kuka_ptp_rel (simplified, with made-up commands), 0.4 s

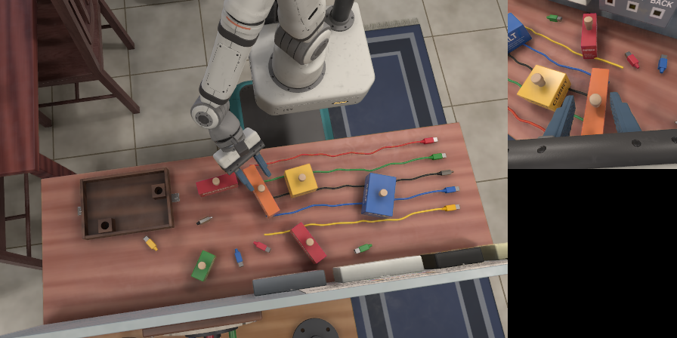R joints 51 9 141 69 49 39, 394 -180 103, 61 39 -69, 54 -84 0, 45. Torso joints 483. Camera 615 -221 1099, -24 3 -97, 14 99 0

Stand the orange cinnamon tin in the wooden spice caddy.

PTP_REL {A1 -2.10, A2 4.73, A3 -0.09, A4 5.47, A5 -2.32, A6 -5.39}
GRIP(31.9)
